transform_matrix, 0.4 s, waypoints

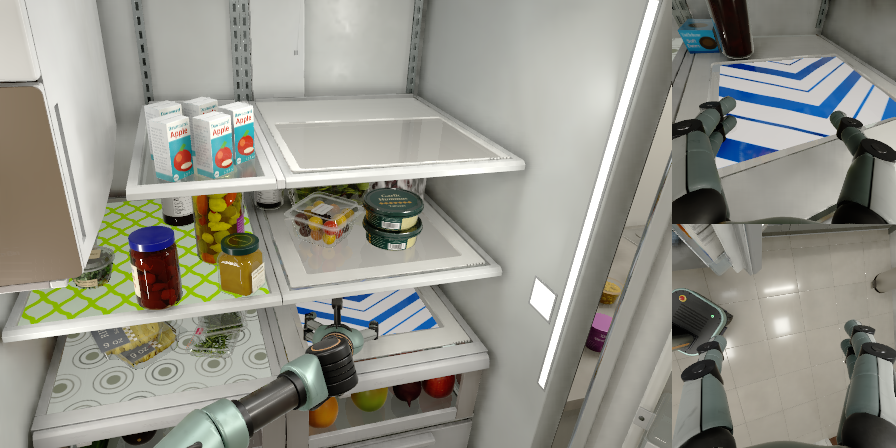R 308 -501 1139, 40 5 -92, 58 -78 21, 126, tips 0 -75 146, 12 74 147, -12 74 147. L 596 543 1044, 85 37 -38, 41 -91 3, 106, tips 0 61 146, 12 -60 147, -12 -62 146. Camera -135 171 1696, 78 42 -46, 49 -87 4
right matrix: 0.708 0.583 0.398 0.308 0.618 -0.784 0.048 -0.501 0.340 0.212 -0.916 1.139; gripper: 0.126; thumb: 0.000 -0.075 0.146; index: 0.012 0.074 0.147; middle: -0.012 0.074 0.147
left matrix: 0.336 0.412 0.847 0.596 0.184 -0.910 0.370 0.543 0.924 0.031 -0.382 1.044; gripper: 0.106; thumb: 0.000 0.061 0.146; index: 0.012 -0.060 0.147; middle: -0.012 -0.062 0.146

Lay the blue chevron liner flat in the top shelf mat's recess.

right matrix: 0.709 0.583 0.397 0.308 0.619 -0.784 0.046 -0.500 0.339 0.213 -0.916 1.140
left matrix: 0.345 0.356 0.869 0.597 0.179 -0.933 0.312 0.538 0.922 0.048 -0.385 1.037; gripper: 0.104; thumb: 0.000 0.061 0.145; middle: -0.012 -0.059 0.147
